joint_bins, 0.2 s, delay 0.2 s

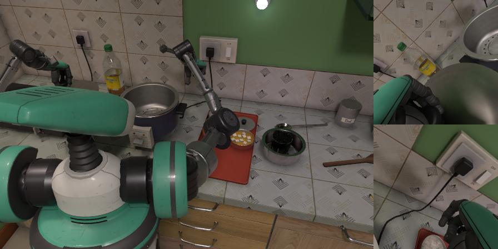R joints 83 33 -47 73 35 -97 49, 660 -275 233, 1 1 -100, 87 -49 1, 32, tips 15 15 109, 16 79 109, 6 44 74, -10 40 66, -21 39 60. L joints 83 52 -41 102 75 -95 15, 525 229 301, 2 3 -100, -91 41 -1, 15, tips 14 -28 124, 21 -58 124, 4 -59 125, -12 -56 122, -27 -57 110. Torso joints 265. Base. Camera -441 -245 879, 78 0 -63, -2 -100 -2

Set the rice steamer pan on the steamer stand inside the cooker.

117 133 129 122 119 133 144 83 128 128 128 128 128 128 128 128 128 128 128 128 128 128 128 128 128 128 128 128 128 128 0 128 128 128 128 128 128 128 128 128 128 128 128 128 128 128 128 128 128 128
